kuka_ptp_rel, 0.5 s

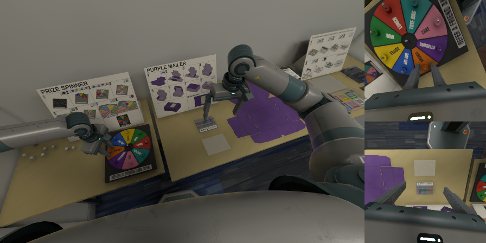R joints 53 46 -49 130 -103 115 -107, 462 -243 1019, 0 0 -100, 0 100 0, 128. L joints 70 59 -104 120 64 -69 141, 453 315 835, 0 0 -100, -96 28 0, 34. Torso joints 805. Base. Camera 125 -11 1517, 55 -9 -83, -17 -99 0

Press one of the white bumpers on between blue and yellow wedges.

R: PTP_REL {A1 0.00, A2 0.00, A3 0.00, A4 0.06, A5 0.01, A6 0.02, A7 0.06}
L: PTP_REL {A1 3.77, A2 4.09, A3 1.44, A4 2.33, A5 4.41, A6 -2.47, A7 -6.55}
